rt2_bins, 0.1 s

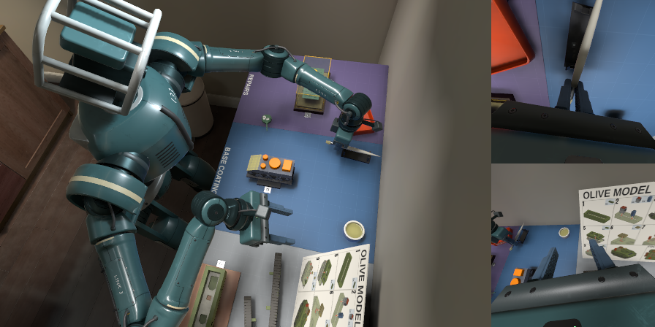R 458 -172 1070, 74 19 -64, 24 -97 -1, 60. L 560 222 846, -12 -1 -99, -17 -99 3, 10. Base. Camera 499 -440 1849, -20 46 -87, 97 24 -9

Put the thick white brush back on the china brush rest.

0 128 128 128 128 128 128 115 129 128 123 130 130 129 255 128 128 128
